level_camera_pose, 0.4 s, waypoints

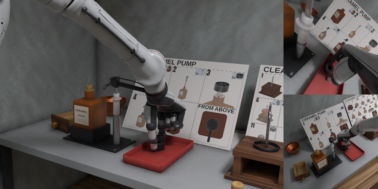R 60 373 987, 0 100 0, 41 0 91, 24, tips 22 36 176, 22 97 178, 9 64 89, -15 61 80, -31 59 72. Camera 400, 0 22 98, 100 -2 0
R515593497500600500541500591024t500500500i500500500m500500500r500500500l500500500

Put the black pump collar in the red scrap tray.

R515593497500600500540500591029t500495500i500505500m500499503r500499502l501499502
